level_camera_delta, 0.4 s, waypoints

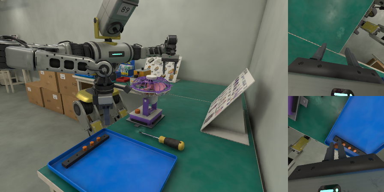R -138 290 524, 1 100 1, 26 0 -97, 12. L 179 175 1021, 0 100 -1, -96 0 28, 61. Base. Camera 375, 1 33 94, 100 -3 0

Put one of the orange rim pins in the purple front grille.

R582372560500500500488 L500500500500500500500 B500500500
